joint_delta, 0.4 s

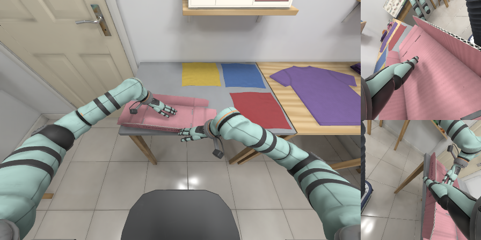R joints 43 39 -40 131 83 -106 47, 375 -70 807, -7 -13 -99, 48 86 -15, 22, tips 47 87 63, 23 120 81, 1 123 92. L joints 60 42 -47 85 100 -79 -23, 552 115 763, 10 14 -99, -6 99 13, 25, tips 47 -87 62, 23 -120 81, 4 -129 86. Torso joints 178. Base. Head 0 45. Camera 179 0 1280, 54 0 -84, 0 -100 0

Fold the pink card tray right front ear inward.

R519546503505594464475503t500500500i500500500m502506494 L509495485493495484508485t500500501i500500501m507514512 B500500500
